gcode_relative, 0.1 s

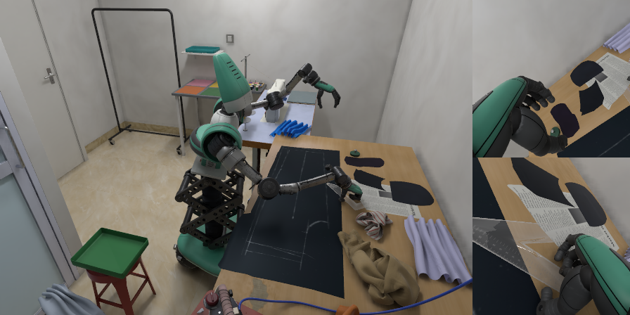R 700 -216 798, 0 1 -100, 91 41 1, 29, tips 16 16 107, 16 77 107, 6 44 75, -10 40 66, -22 39 60. L 603 97 1181, 20 -6 -98, -94 28 -21, 57, tips 15 -10 124, 21 -82 126, 4 -83 125, -13 -83 121, -28 -85 109. Base. Camera 242 -1403 1731, -7 86 -51, 100 8 -1

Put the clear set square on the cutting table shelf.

T1 G91 G1 X-0.3 Y-0.1 Z-1.2 A0.0 B0.0 C0.0 S29.7
T2 G91 G1 X0.0 Y0.0 Z0.0 A0.0 B0.0 C0.0 S56.8
